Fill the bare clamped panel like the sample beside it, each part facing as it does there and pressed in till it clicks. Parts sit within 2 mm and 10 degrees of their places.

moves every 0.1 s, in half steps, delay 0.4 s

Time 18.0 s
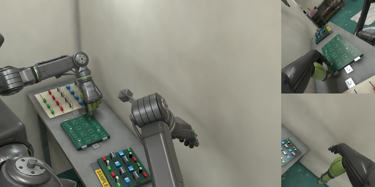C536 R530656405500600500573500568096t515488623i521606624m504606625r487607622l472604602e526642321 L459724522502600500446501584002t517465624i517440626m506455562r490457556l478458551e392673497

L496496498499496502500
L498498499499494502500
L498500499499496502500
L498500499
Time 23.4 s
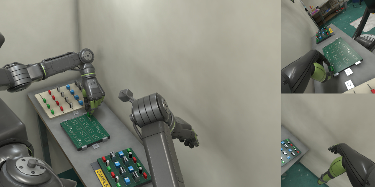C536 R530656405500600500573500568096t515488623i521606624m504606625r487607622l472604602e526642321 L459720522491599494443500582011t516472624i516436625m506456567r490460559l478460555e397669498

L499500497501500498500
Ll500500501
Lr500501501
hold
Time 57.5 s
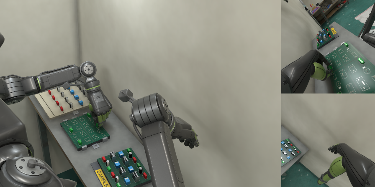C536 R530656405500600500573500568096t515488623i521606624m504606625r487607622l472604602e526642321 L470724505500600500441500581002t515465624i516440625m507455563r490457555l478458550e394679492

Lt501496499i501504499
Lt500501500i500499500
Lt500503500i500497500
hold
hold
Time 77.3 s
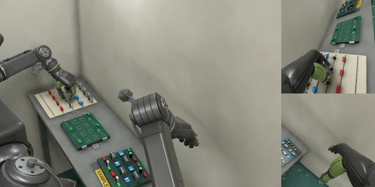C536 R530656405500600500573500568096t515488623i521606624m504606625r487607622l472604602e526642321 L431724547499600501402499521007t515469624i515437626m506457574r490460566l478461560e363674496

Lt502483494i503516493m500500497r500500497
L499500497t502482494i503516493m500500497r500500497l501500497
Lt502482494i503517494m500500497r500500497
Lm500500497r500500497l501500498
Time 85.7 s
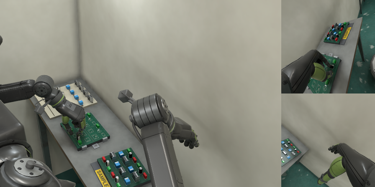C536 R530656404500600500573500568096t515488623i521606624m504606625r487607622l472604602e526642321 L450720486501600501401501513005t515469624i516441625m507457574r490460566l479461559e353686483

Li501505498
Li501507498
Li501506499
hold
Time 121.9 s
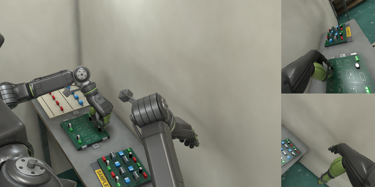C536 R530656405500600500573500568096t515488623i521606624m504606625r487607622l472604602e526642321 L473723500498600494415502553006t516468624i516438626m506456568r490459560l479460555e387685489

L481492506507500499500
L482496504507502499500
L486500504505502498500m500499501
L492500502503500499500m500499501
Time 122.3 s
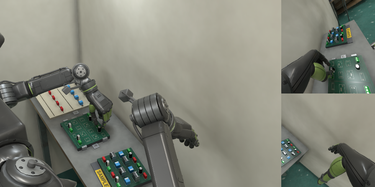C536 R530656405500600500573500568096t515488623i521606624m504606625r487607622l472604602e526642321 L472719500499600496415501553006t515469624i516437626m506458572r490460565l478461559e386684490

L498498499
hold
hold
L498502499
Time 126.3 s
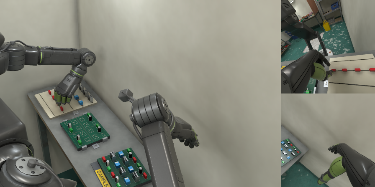C536 R530656405500600500573500568096t515488623i521606624m504606625r487607622l472604602e526642321 L428718532483598513558499581006t515468625i516438625m506456574r490460566l479461560e395651506

L498504499
hold
hold
hold
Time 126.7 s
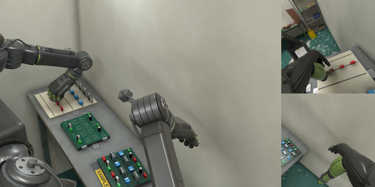C536 R530656405500600500573500568096t515488623i521606624m504606625r487607622l472604602e526642321 L421721540484597520577499564006t515468625i516438625m506456574r490460566l479461560e393649507

L499506497500504500500
L501516498499506502500
L501516498
L501512498502502501500
L498508499
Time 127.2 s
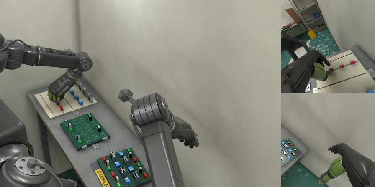C536 R530656405500600500573500568096t515488623i521606624m504606625r487607622l472604602e526642321 L421722540484597520577499564006t515468625i516438625m506456574r490460566l479461560e393650507

L496504498t500494500i500505500
L498500499501498498500
L499498497501496498500t500494500i500506500
L498498499t500495500i501506500
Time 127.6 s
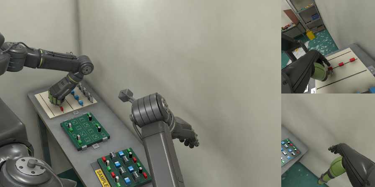C536 R530656405500600500573500568096t515488623i521606624m504606625r487607622l472604602e526642321 L422725540484596521579500562006t515468625i516438625m506456574r490460566l479461560e395652506

L498500499t500496498i501504498m500500499r500500499l500500499
Lt501492497i502508497m500500497r500500497l500500498
Lt501488495i502511495l501500497
L498500499m500500497r500500497
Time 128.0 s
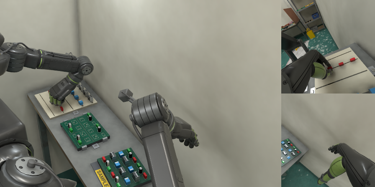C536 R530656405500600500573500568096t515488623i521606624m504606625r487607622l472604602e526642321 L422726540484596521578499563000t515463625i516442626m506456574r490460566l479461560e395652506

Li501512496m500500497r500500497l501499497
Lm500500497r500500497
Li502511496m500500497r500500497l500500498
L498498499m500500497r500500497l500500498
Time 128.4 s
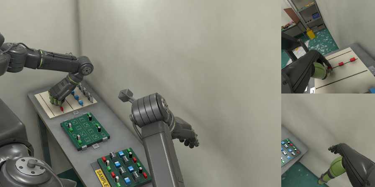C536 R530656405500600500573500568096t515488623i521606624m504606625r487607622l472604602e526642321 L422726540484597521578499563000t515462624i517444625m506456572r490460564l479461557e395652506

L498492499
L499484497500498500500m500500497r500499497l500499498
L500466496500494500500
L503454490500488500500t502488496m500500497l500499498
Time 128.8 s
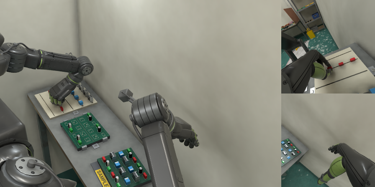C536 R530656405500600500573500568096t515488623i521606624m504606625r487607622l472604602e526642321 L422726540484596521578499563000t515462624i516444625m506456568r490460560l479461554e395652506

L510456476500468500500e504474505
L521466461500446500500m500499498r499499499l500499499e515482501
L530480448500426500500e511500497
L535494439498414499500e496514498
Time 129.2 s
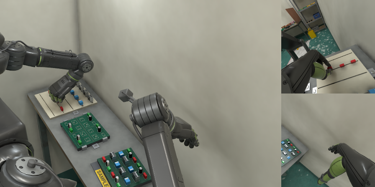C536 R530656405500600500573500568096t515488623i521606624m504606625r487607622l472604602e526642321 L422721539483597520575499566000t515462624i517444625m506456565r490459557l478460552e394651506

L537498440500408500500r500498499e481516501
L536498445500406500500
L536498449500406500500
L538502455498406499500
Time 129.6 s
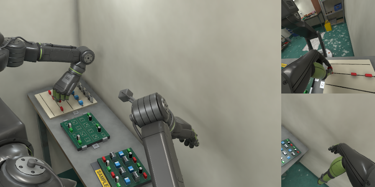C536 R530656405500600500573500568096t515488623i521606624m504606625r487607622l472604602e526641321 L428715530476597511540499592000t515462624i517444625m507455563r490458556l478458551e395647507

L539500462499406497500
L540500467501404498500
L541498474500404500500
L541498479501406498500e432494495
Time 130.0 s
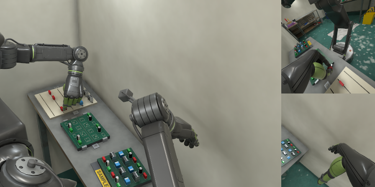C536 R530656405500600500573500568096t515488623i521606624m504606625r487607622l472604602e526642321 L436715518474596493472499596000t515462624i517444625m507455563r490457555l478458551e387651508

L543500487503406499500e435482495
L543500491503406499500
L539498496501418498500
L532498499501434498500
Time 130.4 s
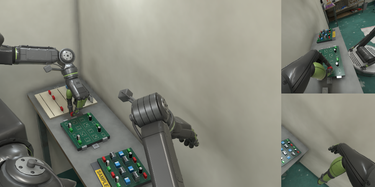C536 R530656405500600500573500568096t515488623i521606624m504606625r487607622l472604602e526642321 L446715511484596478416499554000t515462624i517444625m507455562r490457555l478458551e371653507

L529500502503440499500
L530504500503440499500e501506498
L530508500501440498500e508532493
L529512502501444498500e511550488
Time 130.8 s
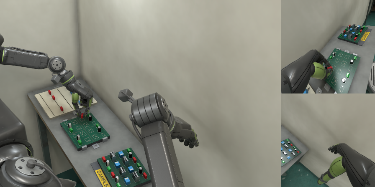C536 R530656405500600500573500568096t515488623i521606624m504606625r487607622l472604602e526642321 L455716510500596474400499494000t515462624i517444625m507455562r490457555l478458551e361649506

L523520503501454498500e516548488
L514524503501470498500
L505520503502486501500
L500512500
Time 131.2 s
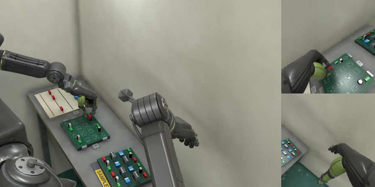C536 R530656405500600500573500568096t515488623i521606624m504606625r487607622l472604602e526642321 L462717510511597477412499452000t515462624i517444625m507455562r490457555l478458551e361651506

L498504499500498500500
Lt503489497
hold
hold
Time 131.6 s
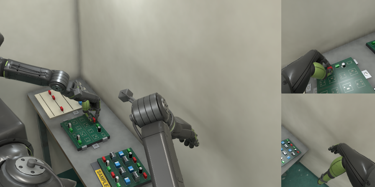C536 R530656405500600500573500568096t515488623i521606624m504606625r487607622l472604602e526642321 L465722511516597480423499437000t515462624i517444625m507455562r490457555l478458551e364658504

L500500500
L500502500
L500504500
hold
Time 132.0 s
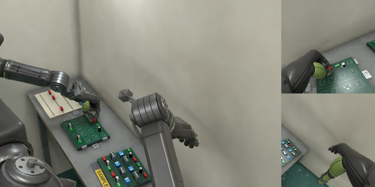C536 R530656405500600500573500568096t515488623i521606624m504606625r487607622l472604602e526641321 L465722511516597480423499436000t516462624i517444625m507455562r490457555l478458551e364659504

L500500500
hold
hold
L496498500
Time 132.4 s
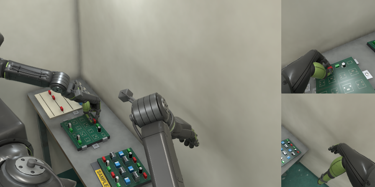C536 R530656405500600500573500568096t515488623i521606624m504606625r487607622l472604602e526641321 L465723511516597480423499436000t517462624i517444625m507455562r490457555l478458551e364659504

hold
L496500495
L497500496
L500500500
hold
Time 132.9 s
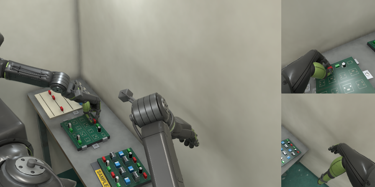C536 R530656405500600500573500568096t515488623i521606624m504606625r487607622l472604602e526641321 L465723512516597480423499436000t517462624i517444625m507455562r490457555l478458551e364659504

hold
hold
L499508497t502480492i503520492m500500501r500501501l501500501
L499516497t504469485i506530484
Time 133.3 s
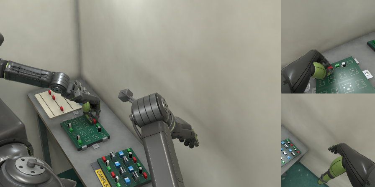C536 R530656405500600500573500568096t515488623i521606624m504606625r487607622l472604602e526641321 L465724511516597480423499436000t516462624i517444625m507455562r490457555l478458551e364660504

L499520497t504465482i506533481r500500501
L500524496t504465481r500499500
L500524496i507531482l500500499
Li507532481m500500499r500500499
L499514497t504465482
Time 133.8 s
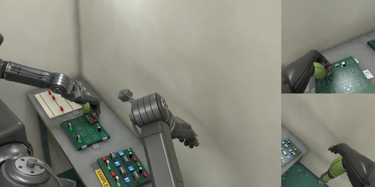C536 R530656405500600500573500568096t515488623i521606624m504606625r487607622l472604602e526641321 L465725512516597480423500436000t516462624i517445625m507455563r490458556l478458551e364660503

L496504498
L498498499
L498494499
hold
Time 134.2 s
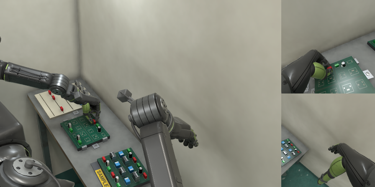C536 R530656404500600500573500568096t515488623i521606624m504606625r487607622l472604602e526642321 L465725511517597481423501436000t516462624i516446625m507455563r490457556l478458551e365661503

L498494499
hold
hold
Lt503473487i505525487
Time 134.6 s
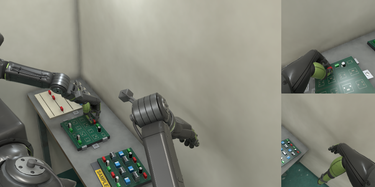C536 R530657405500600500573500568096t515488623i521606624m504606625r487607622l472604602e526642321 L465725511516597480423499436000t515462624i516446625m507455563r490457556l478458551e365660503

Lt501490497i502509497
Lt500501500i500499500
Lt500503500i499497500
Lt500504500i499496500
hold
Lt500502500i500499500m500500501
Li500499500m500500502r500501502l500501501
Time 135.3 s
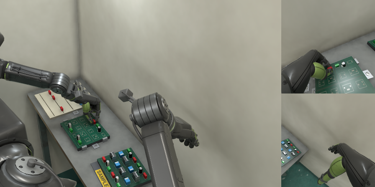C536 R530656405500600500573500568096t515488623i521606624m504606625r487607622l472604602e526641321 L465724512516597480423499436000t515464624i517444625m507455563r490457556l478458551e364660503

Li500499500m500501507r500502506l500502505
Li500498500m500501504r500501505l500501504
Lm500501507r500501503l501501506
Lm500500505r500502503
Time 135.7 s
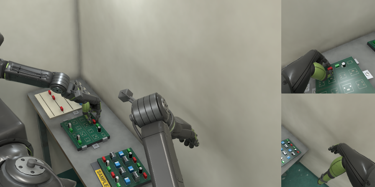C536 R530656405500600500573500568096t515488623i521606624m504606625r487607622l472604602e526641321 L465724512516597480423500436005t515467624i516441625m507455563r490457556l478458551e364660504

Lm500500505r500502503l501501504
Lr500500502l500500502
L498492499r500500502
L498484499
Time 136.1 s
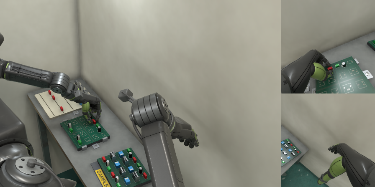C536 R530656405500600500573500568096t515488623i521606624m504606625r487607622l472604602e526641321 L465724512516597480423499436005t515468624i516439625m507456569r490459561l478460556e364660504

L493472505502500501500r500500502
L484464509r500499501
L464468524504500502500
L443480542506500506500
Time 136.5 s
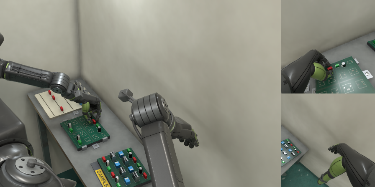C536 R530656405500600500573500568096t515488623i521606624m504606625r487607622l472604602e526642321 L465724511516597480423499436005t515468624i516439625m507456574r490460564l478461559e364660504

L424490557510500507500
L412496567510500507500
L409498569510500507500
L408498571510500510500
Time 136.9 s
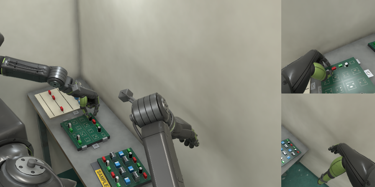C536 R530656405500600500573500568096t515488623i521606624m504606625r487607622l472604602e526641321 L462718514515597482423500436005t515468624i516439625m507456574r490460566l478461560e360656504

L408500571510500510500
L409500569511500508500
L414502563510500507500
L425504555510500507500
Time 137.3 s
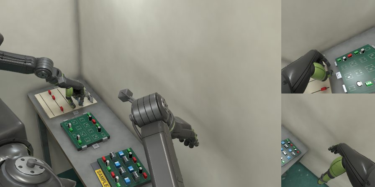C536 R530656405500600500573500568096t515488623i521606624m504606625r487607622l472604602e526641321 L443717528509599489423500436005t515468624i516439625m507456574r490460566l478461560e348649502

L444512541506502506500
L466518525504500505500
L485516510
L496508500
